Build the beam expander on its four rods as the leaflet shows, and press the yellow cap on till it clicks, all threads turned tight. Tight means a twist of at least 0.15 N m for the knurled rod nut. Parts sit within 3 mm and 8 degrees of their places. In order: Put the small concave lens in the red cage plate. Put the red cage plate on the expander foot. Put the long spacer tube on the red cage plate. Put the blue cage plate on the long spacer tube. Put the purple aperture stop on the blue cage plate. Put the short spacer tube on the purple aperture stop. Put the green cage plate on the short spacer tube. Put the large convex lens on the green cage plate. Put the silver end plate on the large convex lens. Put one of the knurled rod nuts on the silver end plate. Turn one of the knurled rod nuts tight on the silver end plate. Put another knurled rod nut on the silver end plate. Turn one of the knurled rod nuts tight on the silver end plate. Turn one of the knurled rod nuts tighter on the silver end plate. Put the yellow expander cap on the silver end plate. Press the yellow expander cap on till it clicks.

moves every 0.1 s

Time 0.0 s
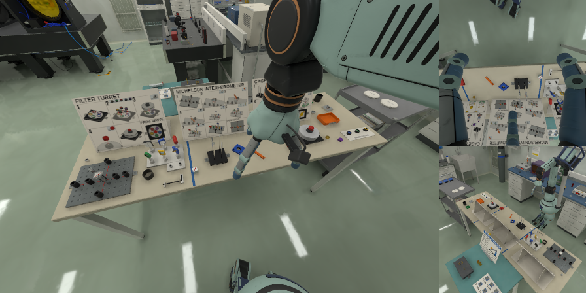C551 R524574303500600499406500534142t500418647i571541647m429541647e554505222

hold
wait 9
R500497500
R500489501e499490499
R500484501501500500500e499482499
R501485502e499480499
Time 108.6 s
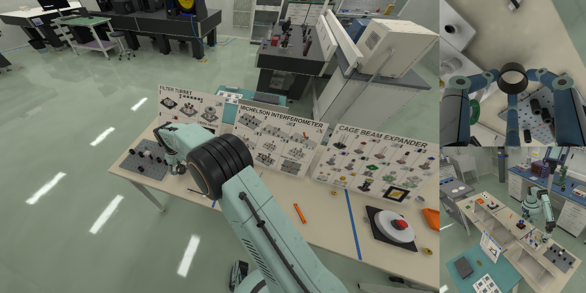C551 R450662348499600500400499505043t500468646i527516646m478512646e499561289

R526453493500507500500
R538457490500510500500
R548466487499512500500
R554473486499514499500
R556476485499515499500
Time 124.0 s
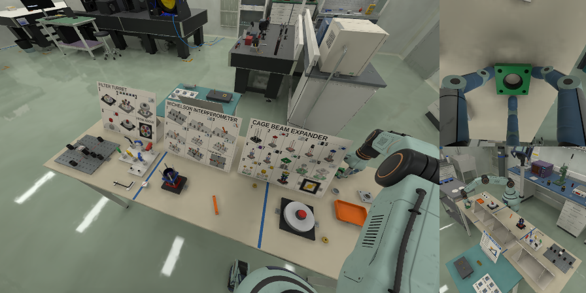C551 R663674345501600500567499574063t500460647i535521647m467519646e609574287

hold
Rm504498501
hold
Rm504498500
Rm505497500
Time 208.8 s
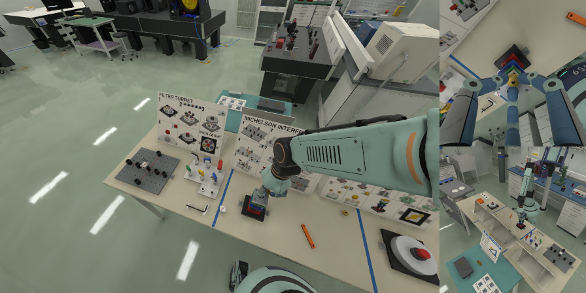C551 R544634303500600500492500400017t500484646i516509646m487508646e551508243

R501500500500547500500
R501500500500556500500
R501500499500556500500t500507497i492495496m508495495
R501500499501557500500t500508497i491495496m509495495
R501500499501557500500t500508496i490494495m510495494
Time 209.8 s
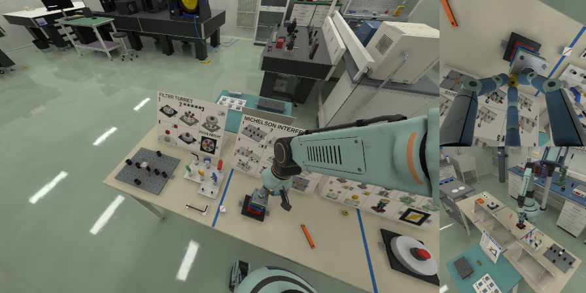C551 R545634304500600500419500559016t500484646i515509646m487507646e551508243

R499500499500557501500
R499500499500556500500
R499500499500558500500
R499500499500557501500
R498500499500557501500
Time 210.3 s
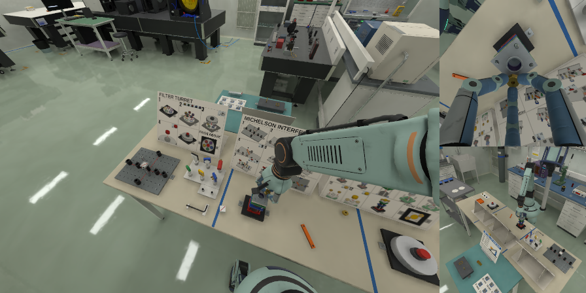C551 R545634303500600500512500599016t500484646i515509646m486508646e551508244

R498500500500557500500
R498500500501557500500
R498500500501558500500
R499500501501557501500
R499500501500557501500
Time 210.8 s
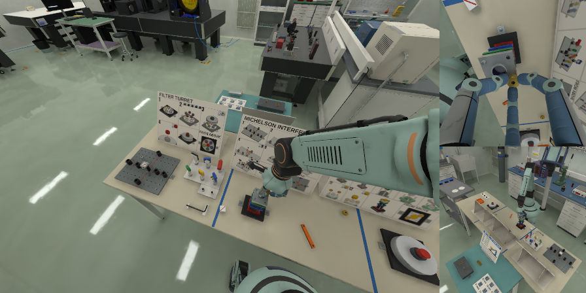C551 R545634303500600500593500537016t500484646i515509646m486508646e551508243

R499500501500557501500
R499500501500557500500
R499500501501557500500
R500500501501557500500
R500500501500557500500
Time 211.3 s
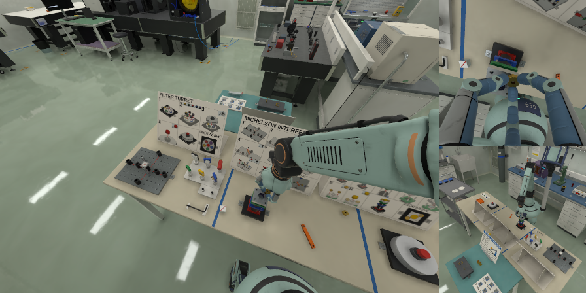C551 R545634303500600500578500437016t500484646i515509646m487508646e551508243

R500500501500556500500
R500500501500553500500
R500500500500534500500
R501500500500512500500
hold
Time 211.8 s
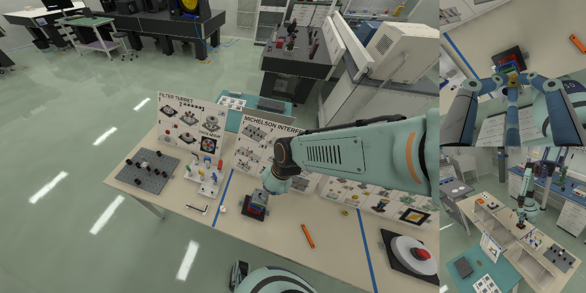C551 R545634303500600500527500404016t500484646i515509646m487508646e551508244

hold
Rt500504498i496497498m506497497
R501500500500500500500t500501500i499500500m501500500
Rt500498500i502501500m498501500
Rt500496500i503502500m496502500
Rt500494500i505503500m494504500
R500500500t500495500i504502500m494504500
Rm496503500
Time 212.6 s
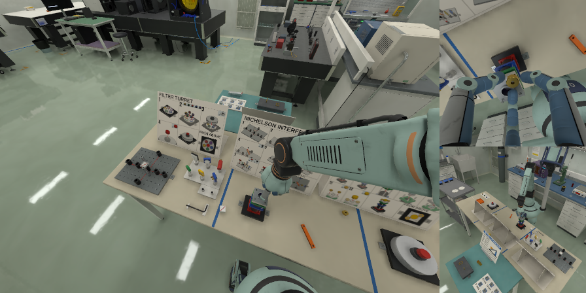C551 R545634303500600500527500404030t500477646i520512646m480512646e551508244

hold
hold
hold
R503487500i500500501
R509477499500501500500t500496501i504502501m497502501
R528488497500503500500
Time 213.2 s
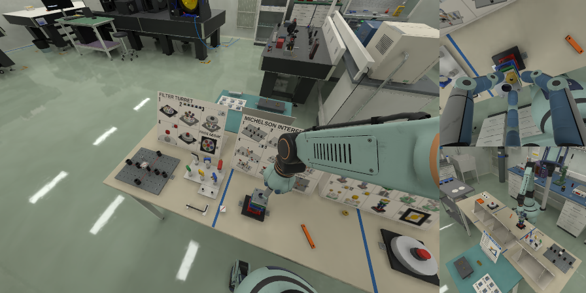C551 R547629303500600500527500404033t500475646i521512647m478513646e552507239

R547507496500505500500t500497500m497501500
R557515496500505500500
R558516496500505499500
R558516494500506499500
R558516495500506499500
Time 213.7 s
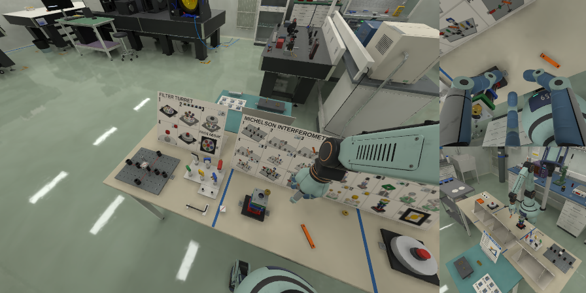C551 R575635300499600500517500401039t500472646i524514647m476514646e558508243

R558516495500506498500
R560517495500506498500
R558516495500505499500
R558516495500505499500
R558516495500506499500
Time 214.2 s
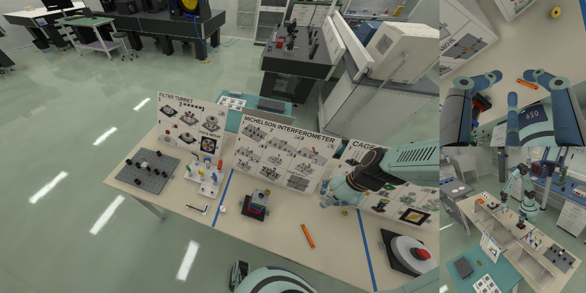C551 R606643298499600501506501400040t500472646i524514647m475514646e572514253

R558516495499506499500
R558518495499505498500
R556522495500505498500
R547533496500505499500
R534541498500503499500
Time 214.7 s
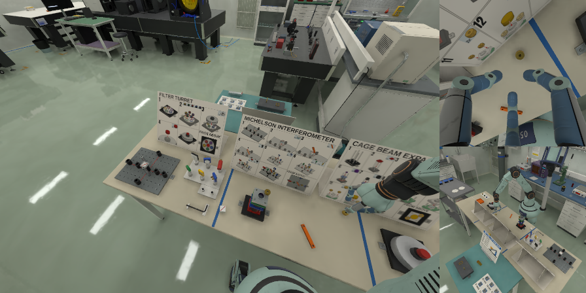C551 R635655295499600500496500400040t500472646i524514647m475514646e592525260

R519539499
R507528499
R501516500
hold
R500501500
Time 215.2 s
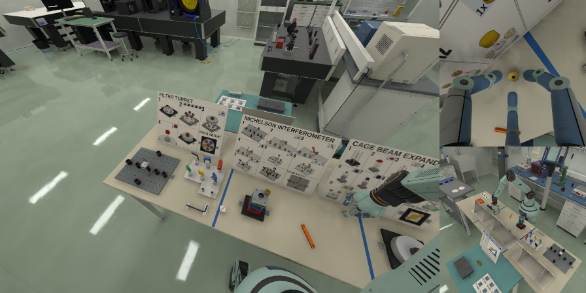C551 R640668294500600500495500400040t500472646i524514647m475514646e600533264

hold
R500501500500501500500
R499502499
R499505498
R500509499
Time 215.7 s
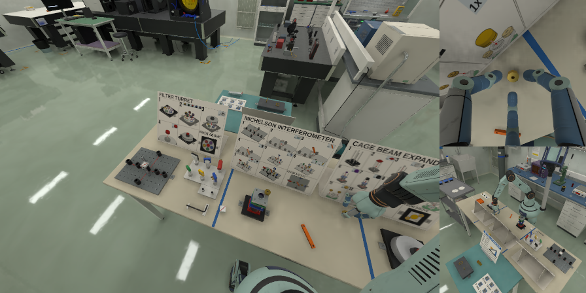C551 R640669294500600500494500400040t500472646i524514647m475514646e600534265

R500512500
R500511500
R500508500
R500505500
hold
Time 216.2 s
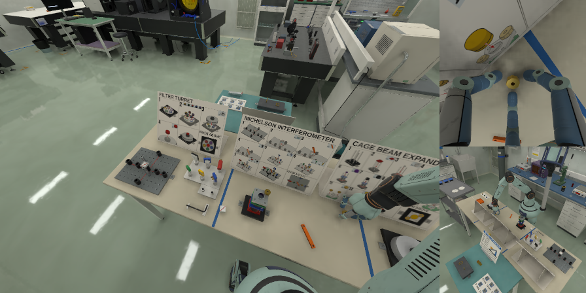C551 R640674294500600500494500400040t500472646i524514647m475514646e602537266

hold
Rt500505500i495497499m504498500
hold
Ri495497500m504498500
Rt500504500i496498500m504498500
Rt500504500i496498500m504498500
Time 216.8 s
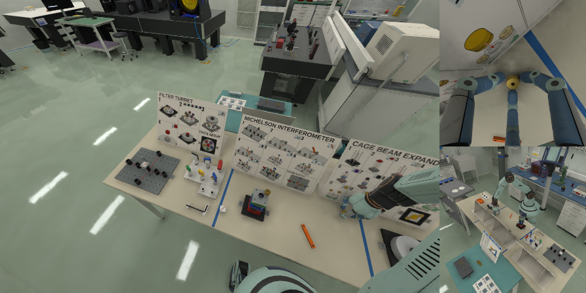C551 R640674294500600500494500400028t500478646i519511647m480511646e602537266

Rt500504500i495498500m504498500
Rt500504500i496498500m504498500
Rt500504500i496497500m504498500
Rt500500501i500499500m504498500
Rt500501499i498498499m502499499
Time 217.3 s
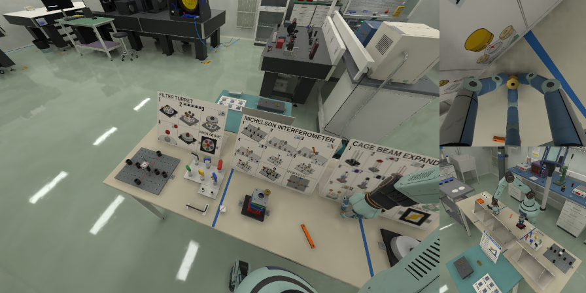C551 R640674294500600500494500400019t500482647i515509647m484509647e602537266

Rt500505498i493496497m505497497
Rt500509496i489494494m509495495
Rt500509496i488493494m510494495
hold
Ri489493494
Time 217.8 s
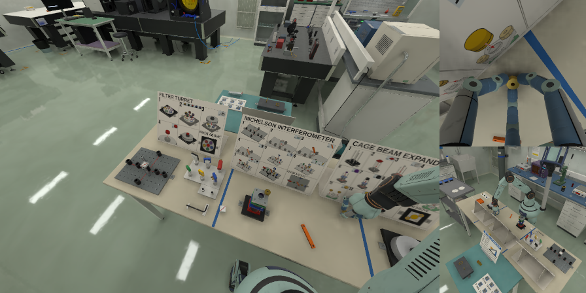C551 R640674294500600500494500400017t500484646i514509647m485508646e602537266

Rm510495495
hold
R500497500
R498484500500497500500
R495471500500492500500
R488470500500480500500
R481476500500468500500
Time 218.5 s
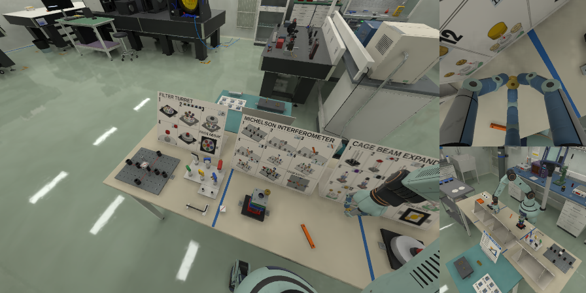C551 R637664294500600500509500400017t500484646i514509647m485508646e597530263

R478484501500463500500
R477488501500462500500
R477490500499461501500
R477490500499461501500
R478491501500462500500
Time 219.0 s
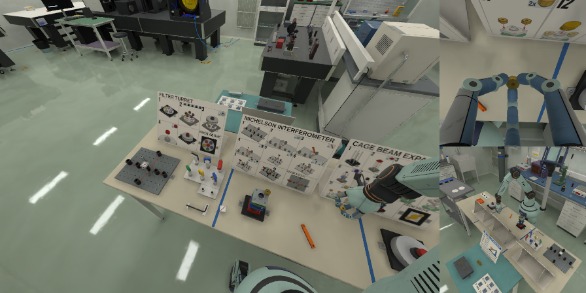C551 R625657294500600500572500431017t500484646i514509647m485508646e587523260

R478491501500462500500
R477490500500461501500
R477490501499461501500
R478490501499462500500i489492494m510496495
R478490501500462500500
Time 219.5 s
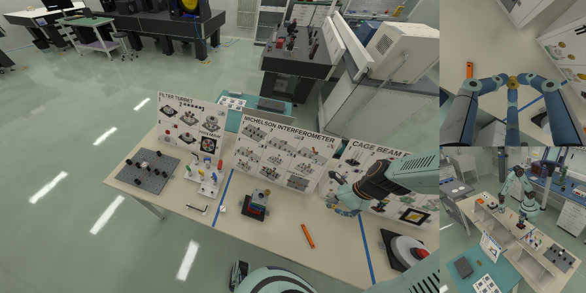C551 R613652295500600500600500497017t500484646i514508647m486508646e579518257

R478490500500462501500
R477490500500461501500
R478491501500462500500
R477491501499462500500
R477490501499461500500
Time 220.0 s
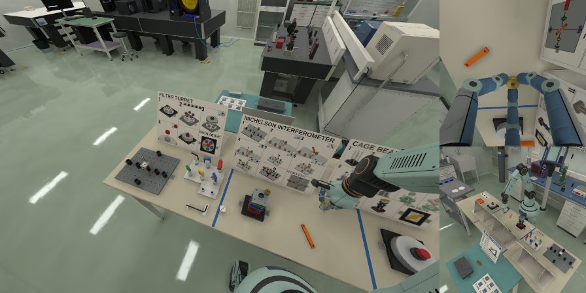C551 R601647295501600500577500563017t500483646i514508647m486508646e570514253

R477490500499461501500
R478490500500462501500
R478490501500462501500
R478491501500462500500
R477490501500461500500
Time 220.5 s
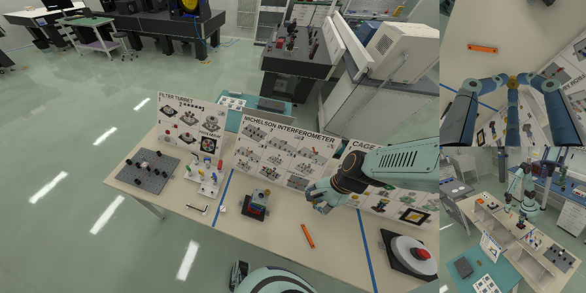C551 R589641296500600500516500599017t500483646i514508647m486508646e563510247

R477490500499461500500
R478491500499462501500
R478491501500462501500
R477490501500462500500
R478490500500462500500
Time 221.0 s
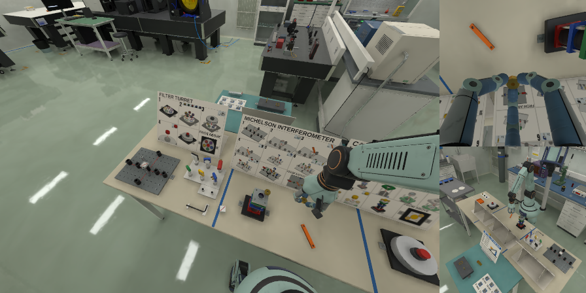C551 R576636296501600500446500584017t500483646i514508647m486508646e557508241

R478490500499462501500
R478490501499462501500
R478490501500462500500
R477490500500462500500
R477491500500462501500i488493494m508496496
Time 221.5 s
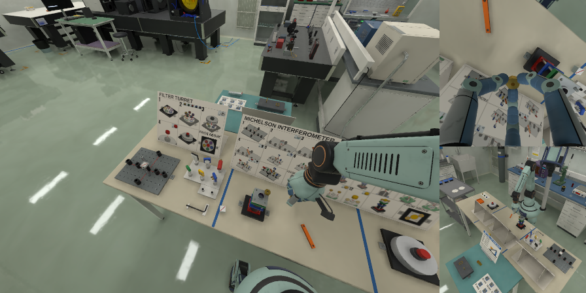C551 R564630296501600500404501527017t500483646i514508647m486508646e554506235

R478491501500462501500
R478490501500462500500
R478490501499462500500
R477490500499461500500
R477490500500462501500
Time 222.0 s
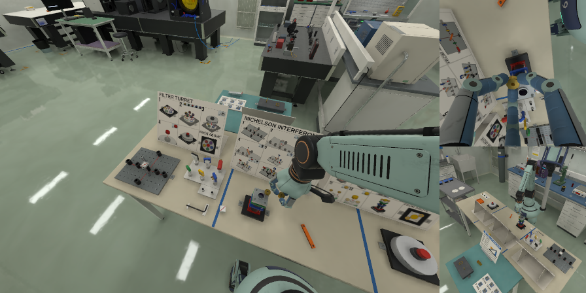C551 R552625297501600500410501457017t500484646i514508647m486508646e552506231

R478490500500462501500
R478491501500462501500
R478491501500462500500
R478490501500463500500
R478492500499463500500
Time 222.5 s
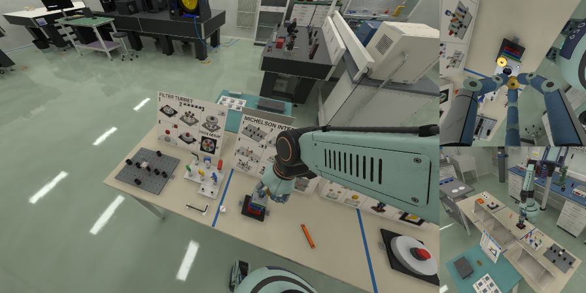C551 R540620297501600500461501408017t500484646i514508647m486508646e552505228

R479504500499464501500
R481517501500468501500
R488524501500480501500
R495524500500492500500
R499515500500498500500
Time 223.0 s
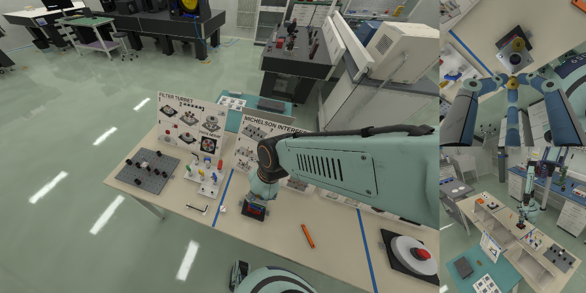C551 R532628297501600500506500400017t500484646i514508647m486508646e550506236

R500505500
hold
hold
hold
R501501500
R501502500
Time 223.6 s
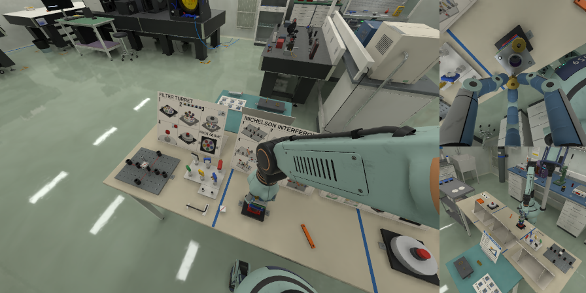C551 R532629297500600500506500400017t500484646i514508647m486508646e550506237

R501503500
R501504500
R500505500
R500506500
R500506500
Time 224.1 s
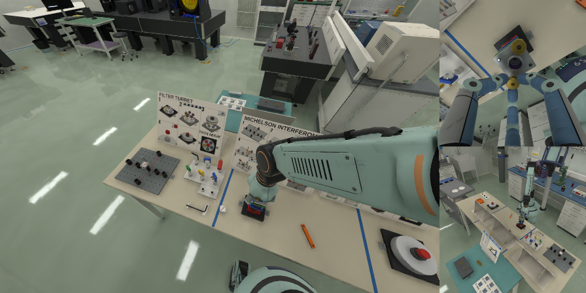C551 R532632297500600500506500400017t500484646i514508647m486508646e549507239

R500505500
R500505500
R500505500
hold
R500500500
hold
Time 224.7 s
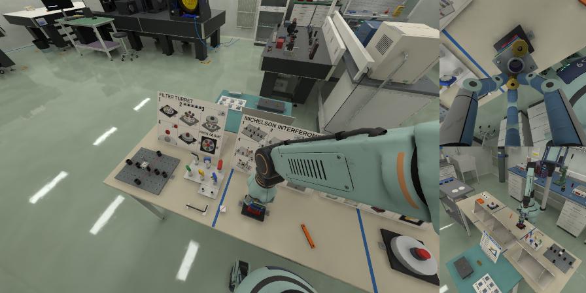C551 R532634298500600500506500400017t500483646i514508647m485508646e549507241

hold
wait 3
R501500500500504500500
R501500499500523501500
R500500499501544501500t501508496i488493493m508497497
R501500499501554500500
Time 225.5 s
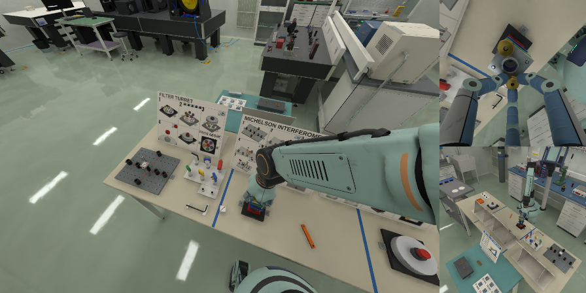C551 R532634297500600501463501407017t500483646i514508646m485508646e549507240

R501499499500557500500
R500499500500557501500
R500499500500556501500
R500499499500555500500
R500499499500555500500m509496496
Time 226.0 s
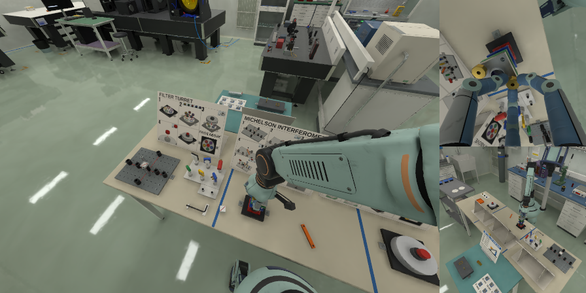C551 R532634297500600501401500485017t500483646i513508646m485509647e549507240

R500499500500557500500
R500499500500557501500
R500499500500556501500
R501499500500556500500
R500499500500557500500
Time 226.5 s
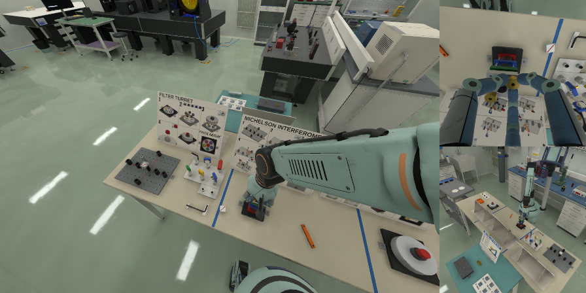C551 R532634297501600500438500579017t500484646i514509646m485509646e549507240

R500499500500556500500
R501499499500557501500
R500499499500555501500
R500500500500556500500t501508497i488494494m507493496
R501500500500556500500
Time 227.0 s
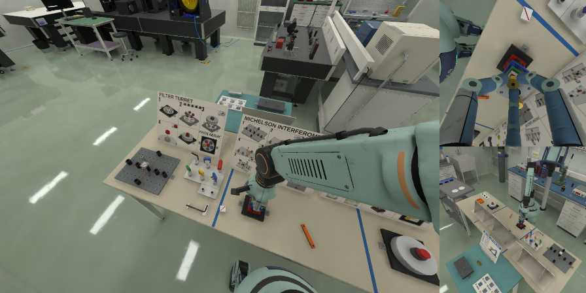C551 R532634297500600499537500593017t500483646i515507646m487510646e549507241

R501499500500557500500
R501499499500557500500t501508496i487495493m506492496
R501500499501555500500
R501500499501556500500
R500499499500556501500
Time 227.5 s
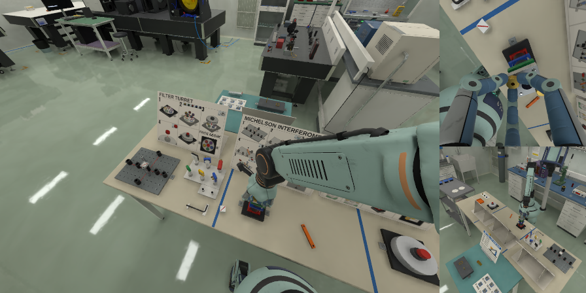C551 R532634297500600500599500514017t500483646i515508646m486508646e549507240

R500499499500556501500
R501499499500557500500
R501499499500556500500t501509496i487496494m508495496
R500499499500556500500
R500499499500553500500
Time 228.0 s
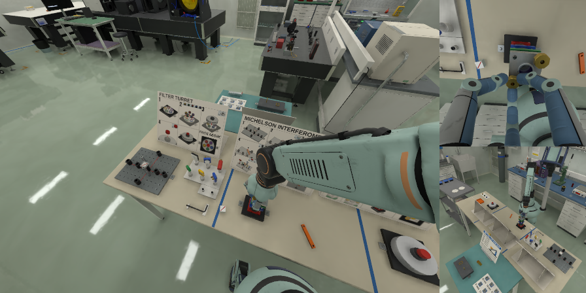C551 R532634297499600500561500420017t500483646i514508646m485508646e549507240

R501499499500533500500
hold
hold
hold
R500500500500500500500
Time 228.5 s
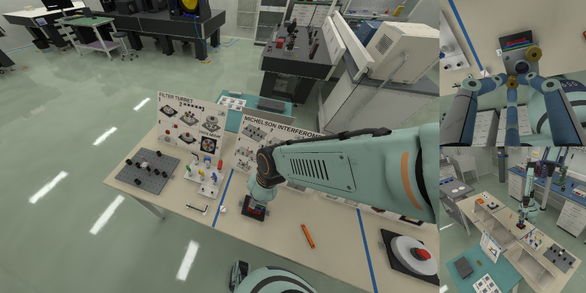C551 R532634297499600500544500410017t500483646i514508646m485507646e549507240

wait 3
Rt501505498i493496497m505498498
Rt500501500i499499500m501500500
Rt500498500i502501500m499501500
Rt500496500i503502500m497502500
Ri503502500
Rm498501500
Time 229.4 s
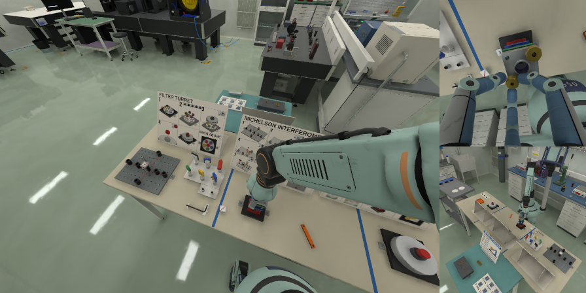C551 R532634297499600500544500410023t500479646i516509646m482509646e549507240

Ri502501500
Ri502501500
R500500500500491500500
R500500499500469500500
R500500499500451500500
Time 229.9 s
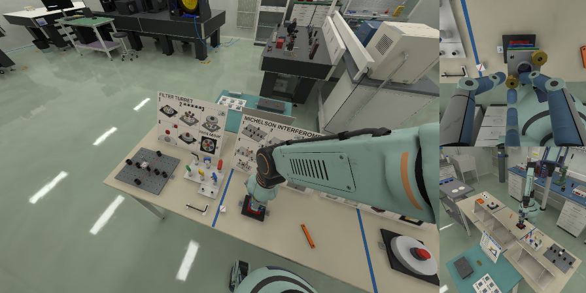C551 R532634297499600500569500428026t500478647i518510646m481509647e549507240

R500500500500444499500
R500500501500443499500
R500500500500444500500m499501500
R500500500500444500500i501501501
R500499500500443500500t500499500
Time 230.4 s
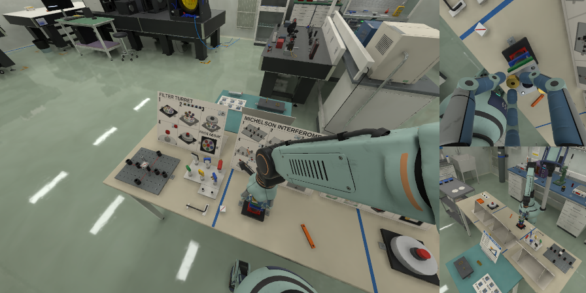C551 R532634297500600500597500524027t500478647i518511646m481510647e549507240

R500500500499443500500m500501500
R500500500499443500500i501500500
R500500500500443500500m500501500
R500500500500444500500
R500500501500444499500
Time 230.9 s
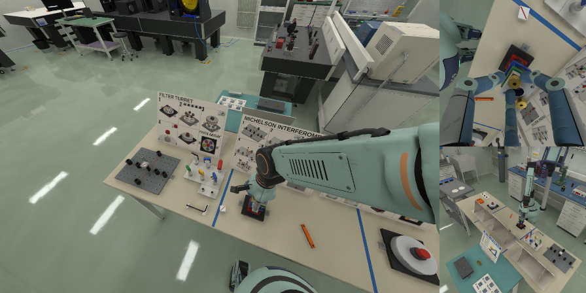C551 R532634297500600500525500597029t500478647i519511647m479509647e549507241

R500500502500443500500
R500500500500444500500
R500500499500444500500
R500500500500444500500
R499500501500443499500m503503500
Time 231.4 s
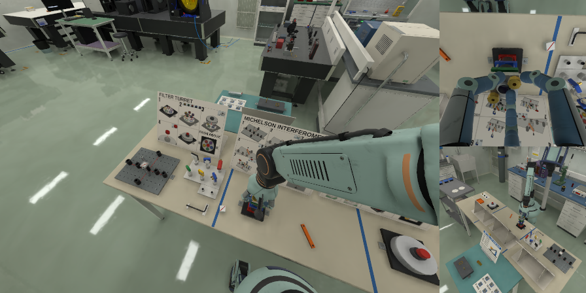C551 R532634297500600500428500569029t500478647i519511647m479510647e549507240

R498501501500444499500m503503500
R499500500500444500500
R501500500500444500500
R501500500500443500500
R500500500500444499500
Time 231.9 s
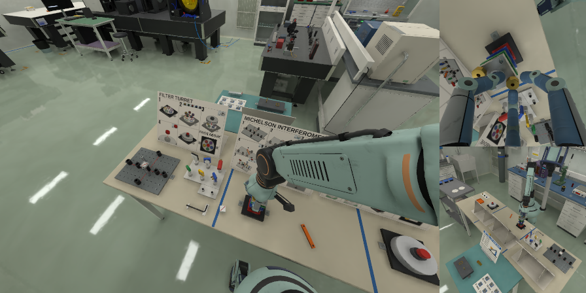C551 R532634297500600500404500471028t500478646i519511647m481512647e549507240

R500500500500443499500
R500500500500443500500
R500500500500443500500
R500500500500444499500
R500500500500443499500
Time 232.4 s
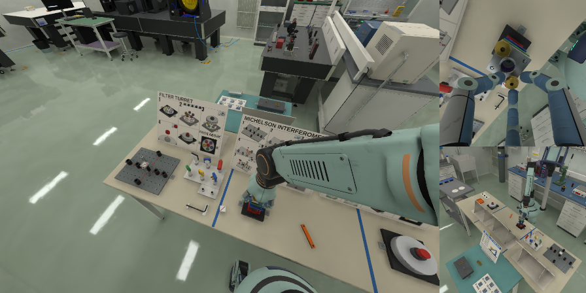C551 R532634297500600500479500402028t500478646i519511647m481512647e549507240

R500500500500452500500t500505500i496498500m504497500
R500500500500475500500
R500500500500492500500t500505500i496498500m504497500
Rt500499500i496498500m505497500
Rt500499500i496498500m505497500
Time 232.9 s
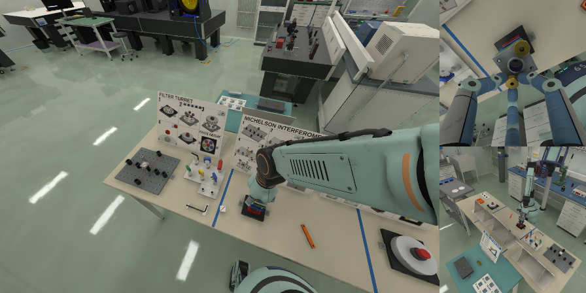C551 R532634297500600500513500401020t500481647i515509647m485509647e549507240

Rt500502499i499499499m502499499
Rt500506498i495497497m506497496
Rt500508497i492496495m508496495
Ri492496496
Rm508495496
hold
Rt500507497i492496496
Rm509495495
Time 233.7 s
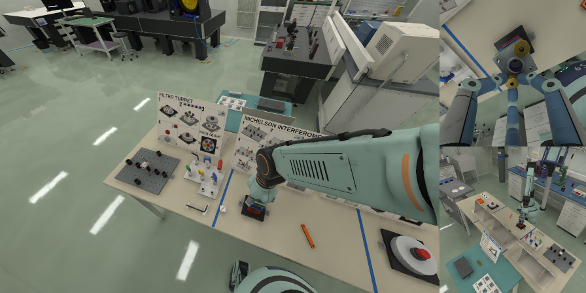C551 R532634297500600500513500401017t500482646i514508646m486508646e549507240

R500500500500509500500
R500500500500531500500i491495496
R500499500500549500500t500508497
R500499501500556500500i490495495m510493495
R501499501500556500500t500509496i489495494
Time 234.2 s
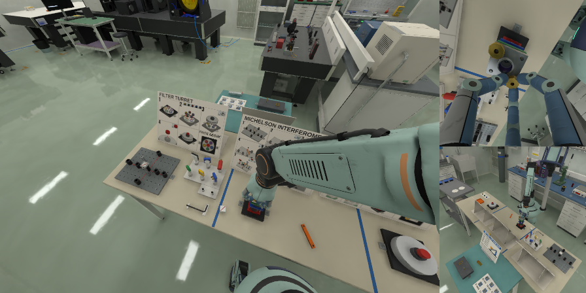C551 R532634297500600500444500417017t500483646i514508646m487509646e549507240

R501499500500556501500m510492494
R501500500500558501500
R501499500500557500500
R500499500500557500500
R500499500500557500500
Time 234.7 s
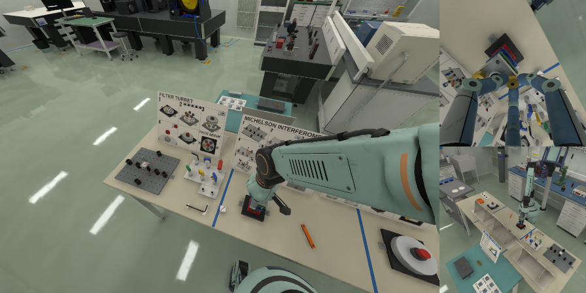C551 R532634297500600500401500510017t500484646i514509646m487509647e549507240

R501499500500557500500
R501499500500556501500
R501499500500557501500
R501499500500557500500
R501499500500557500500t500507497i488495494m510491494
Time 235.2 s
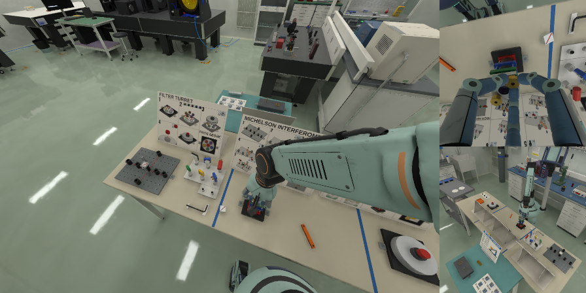C551 R532634298500600500460500592017t500484646i515509646m487510646e549507241

R501499500500556500500
R501499500500556500500
R500499499500556500500m508491495
R500499499501558500500
R500499499501557500500
